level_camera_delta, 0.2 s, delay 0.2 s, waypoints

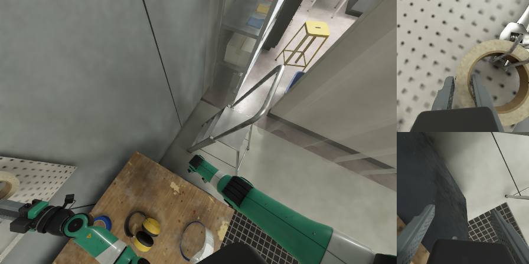R -6 859 87, 0 100 0, 90 0 43, 80. L -598 425 -59, -92 -29 26, 38 -58 72, 25. Camera 846, 0 93 36, 100 0 0

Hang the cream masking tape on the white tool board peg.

R500500501500501500500 L508501496500499500511
